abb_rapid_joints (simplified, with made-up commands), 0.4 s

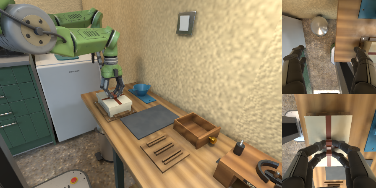R joints -31 -23 63 50 35 -108 65, 402 -4 78, 0 1 -100, 100 1 0, 11, tips 18 -13 146, 18 13 146, -18 13 146, -18 -14 146. L joints 13 -30 77 53 137 124 -146, 445 277 157, 0 -1 -100, 0 -100 1, 126, tips 18 74 147, 18 -74 147, -18 -74 147, -18 74 147. Torso joints 842. Base. Camera 161 -583 388, 51 73 -45, 83 -56 3
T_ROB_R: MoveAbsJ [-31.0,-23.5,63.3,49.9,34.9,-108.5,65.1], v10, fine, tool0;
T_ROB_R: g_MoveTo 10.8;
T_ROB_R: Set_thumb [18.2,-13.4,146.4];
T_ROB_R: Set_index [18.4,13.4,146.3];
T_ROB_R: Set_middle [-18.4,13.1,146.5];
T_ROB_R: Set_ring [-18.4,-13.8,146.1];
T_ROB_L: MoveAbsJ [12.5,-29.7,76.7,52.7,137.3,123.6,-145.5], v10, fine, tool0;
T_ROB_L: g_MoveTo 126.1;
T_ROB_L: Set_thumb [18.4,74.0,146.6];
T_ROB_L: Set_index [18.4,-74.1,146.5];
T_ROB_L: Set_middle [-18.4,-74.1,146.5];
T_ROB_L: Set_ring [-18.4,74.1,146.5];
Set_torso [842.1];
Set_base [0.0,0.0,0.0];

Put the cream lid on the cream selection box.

T_ROB_R: MoveAbsJ [-31.0,-22.9,62.2,49.5,34.2,-107.0,64.4], v20, fine, tool0;
T_ROB_R: g_MoveTo 12.1;
T_ROB_R: Set_thumb [18.2,-14.6,146.5];
T_ROB_R: Set_index [18.4,14.6,146.5];
T_ROB_R: Set_middle [-18.4,14.3,146.6];
T_ROB_R: Set_ring [-18.4,-14.9,146.2];
Set_base [0.1,0.0,0.0];
